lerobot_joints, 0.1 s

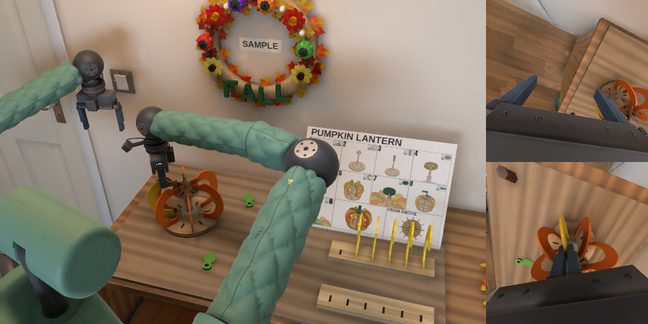R joints 110 -1 -95 94 109 -83 -44, 606 305 166, 0 0 -100, 69 73 0, 4. L joints 118 78 -96 106 101 -109 54, 639 574 265, 0 0 -100, 42 -91 0, 110. Torso joints 515. Camera -173 -580 1022, 66 49 -57, 57 -82 -5
{"right_j1.pos": 109.8, "right_j2.pos": -0.7, "right_j3.pos": -95.3, "right_j4.pos": 93.5, "right_j5.pos": 108.9, "right_j6.pos": -83.5, "right_j7.pos": -44.3, "right_grip.pos": 4, "left_j1.pos": 118.4, "left_j2.pos": 78.3, "left_j3.pos": -96.2, "left_j4.pos": 105.8, "left_j5.pos": 101.3, "left_j6.pos": -108.7, "left_j7.pos": 54.2, "left_grip.pos": 100, "t1.pos": 515.3}

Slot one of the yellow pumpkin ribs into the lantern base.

{"right_j1.pos": 109.0, "right_j2.pos": -0.7, "right_j3.pos": -95.8, "right_j4.pos": 93.8, "right_j5.pos": 108.2, "right_j6.pos": -83.1, "right_j7.pos": -44.0, "right_grip.pos": 0, "left_j1.pos": 118.4, "left_j2.pos": 78.2, "left_j3.pos": -96.2, "left_j4.pos": 105.8, "left_j5.pos": 101.3, "left_j6.pos": -108.6, "left_j7.pos": 54.2, "left_grip.pos": 100, "t1.pos": 515.3}
